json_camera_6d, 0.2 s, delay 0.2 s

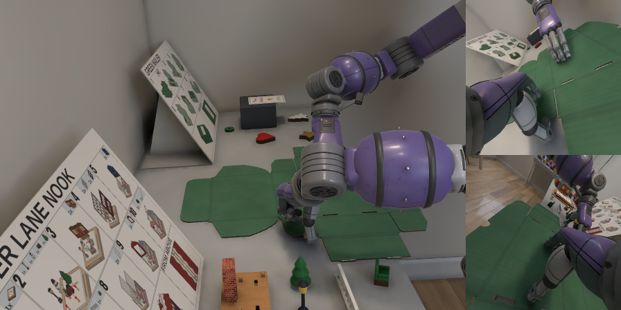R 228 52 1033, 5 93 37, -14 38 -92, 96, tips 15 -13 122, 21 106 124, 4 107 125, -13 107 122. L 132 143 867, 4 87 49, 26 46 -85, 30, tips 15 -15 108, 16 -76 108, 6 -44 74, -10 -40 66. Base. Camera 1273, -7 -91 -40
{"right": {"position": [0.228, 0.052, 1.033], "rotation": [0.989, 0.002, -0.146, -0.136, 0.379, -0.915], "gripper": 0.096, "thumb": [0.015, -0.013, 0.122], "index": [0.021, 0.106, 0.124], "middle": [0.004, 0.107, 0.125], "ring": [-0.013, 0.107, 0.122]}, "left": {"position": [0.132, 0.143, 0.867], "rotation": [0.966, -0.155, 0.209, 0.258, 0.461, -0.849], "gripper": 0.030, "thumb": [0.015, -0.015, 0.108], "index": [0.016, -0.076, 0.108], "middle": [0.006, -0.044, 0.074], "ring": [-0.010, -0.040, 0.066]}, "base": [0.000, 0.000, 0.000]}

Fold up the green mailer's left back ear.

{"right": {"position": [0.232, 0.060, 1.039], "rotation": [0.989, -0.010, -0.148, -0.131, 0.406, -0.904], "gripper": 0.088, "thumb": [0.017, -0.009, 0.123], "index": [0.021, 0.106, 0.124], "middle": [0.004, 0.105, 0.126], "ring": [-0.013, 0.107, 0.122]}, "left": {"position": [0.130, 0.115, 0.871], "rotation": [0.965, -0.158, 0.207, 0.258, 0.475, -0.841], "gripper": 0.026, "thumb": [0.017, -0.019, 0.106], "index": [0.016, -0.076, 0.108], "middle": [0.006, -0.044, 0.074], "ring": [-0.010, -0.040, 0.066]}, "base": [0.000, 0.000, 0.000]}
